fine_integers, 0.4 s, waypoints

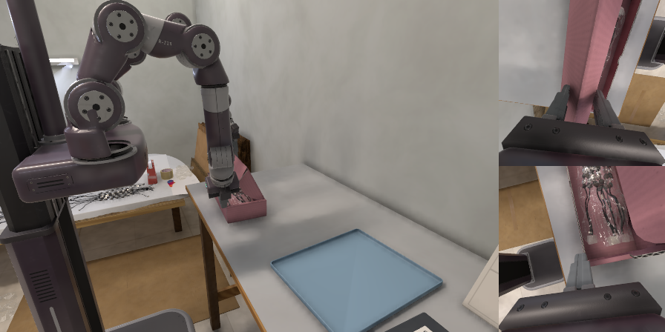R 358 -56 77, 12 46 -88, 99 -12 8, 0. L 461 164 157, 8 -1 -100, -99 8 -8, 45. Base. Camera 123 -860 503, 36 87 -34, 92 -39 -3
35849,-5597,7694,-20824,-18847,-6002,0,46125,16430,15656,-20947,22705,-958,4542,0,0,0

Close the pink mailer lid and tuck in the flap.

35805,-5608,7409,-20831,-18835,-5925,18,44384,16580,13832,-20274,21904,-2466,4362,-2,-5,-2
